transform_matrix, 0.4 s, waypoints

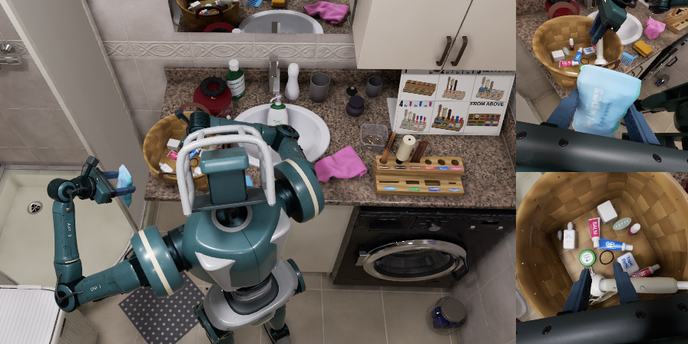R 494 -57 1030, 35 13 -93, 50 -86 7, 33. L 397 200 1131, 14 -77 -63, -98 -18 0, 61. Base. Camera -460 182 2327, 48 -25 -84, -49 -87 -2
right matrix: 0.793 0.498 0.352 0.494 0.487 -0.864 0.126 -0.057 0.367 0.072 -0.927 1.030; gripper: 0.033
left matrix: 0.106 -0.984 0.140 0.397 -0.617 -0.176 -0.767 0.200 0.780 -0.005 -0.626 1.131; gripper: 0.061
base: 0.000 0.000 0.000

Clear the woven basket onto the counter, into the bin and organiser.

right matrix: 0.794 0.553 0.253 0.504 0.545 -0.832 0.106 -0.006 0.269 0.053 -0.962 0.998
left matrix: 0.106 -0.984 0.140 0.397 -0.616 -0.175 -0.768 0.200 0.781 -0.005 -0.625 1.132; gripper: 0.059
